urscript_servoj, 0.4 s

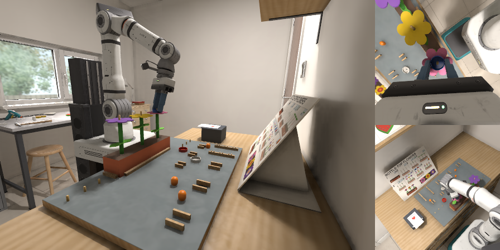R joints 4 -7 128 -14 67 -57, 355 -72 199, -13 -22 -97, -86 50 0, 37. Torso joints 397. Camera 748 -665 281, -39 90 -21, 91 40 2
servoj([0.0716, -0.1285, 2.2281, -0.2516, 1.1729, -1.0030])
rq_move(170)
set_torso([0.397])

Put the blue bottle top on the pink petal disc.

rq_move(140)
